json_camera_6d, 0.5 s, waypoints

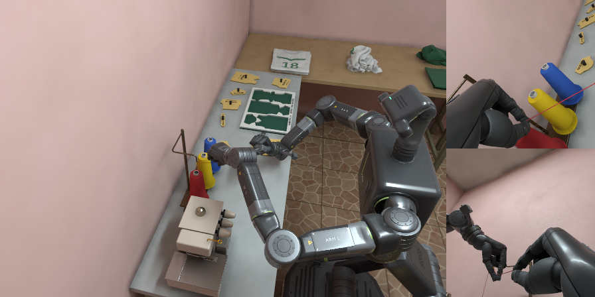R 125 15 1341, -69 45 -57, -15 -85 -50, 0, tips 15 42 124, 17 52 125, 6 45 63, -10 43 56, -22 42 51. L -16 54 1241, -22 56 80, 48 77 -41, 0, tips 15 -42 124, 18 -51 126, 6 -44 65, -10 -40 58, -21 -40 52. Base. Camera 1127, -1 -74 -67
{"right": {"position": [0.125, 0.015, 1.341], "rotation": [0.709, 0.260, -0.655, -0.148, -0.854, -0.499], "gripper": 0.000, "thumb": [0.015, 0.042, 0.124], "index": [0.017, 0.052, 0.125], "middle": [0.006, 0.045, 0.063], "ring": [-0.010, 0.043, 0.056], "little": [-0.022, 0.042, 0.051]}, "left": {"position": [-0.016, 0.054, 1.241], "rotation": [0.851, -0.292, 0.437, 0.478, 0.774, -0.414], "gripper": 0.000, "thumb": [0.015, -0.042, 0.124], "index": [0.018, -0.051, 0.126], "middle": [0.006, -0.044, 0.065], "ring": [-0.010, -0.040, 0.058], "little": [-0.021, -0.040, 0.052]}, "base": [0.000, 0.000, 0.000]}

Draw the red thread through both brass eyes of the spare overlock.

{"right": {"position": [0.125, 0.015, 1.342], "rotation": [0.709, 0.261, -0.655, -0.148, -0.853, -0.500], "gripper": 0.000, "thumb": [0.016, 0.051, 0.121], "index": [0.018, 0.043, 0.122], "middle": [0.006, 0.045, 0.063], "ring": [-0.010, 0.043, 0.056], "little": [-0.021, 0.040, 0.052]}, "left": {"position": [-0.017, 0.054, 1.241], "rotation": [0.847, -0.298, 0.440, 0.485, 0.774, -0.407], "gripper": 0.000, "thumb": [0.016, -0.050, 0.121], "index": [0.019, -0.042, 0.122], "middle": [0.006, -0.044, 0.064], "ring": [-0.010, -0.042, 0.056], "little": [-0.021, -0.041, 0.051]}, "base": [0.000, 0.000, 0.000]}
